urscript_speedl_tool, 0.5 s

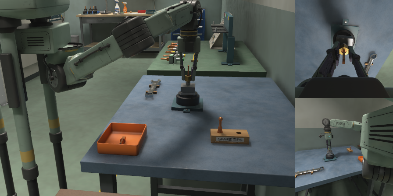R 151 306 1180, 0 100 0, -100 0 8, 23. Base. Camera 1292, -1 32 95, 100 2 0

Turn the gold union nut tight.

speedl(in_tool([0.000, 0.000, 0.001, 0.00, 0.00, -0.18]), a=5)
rq_move(184)
set_base([0.000, 0.000, 0.000])
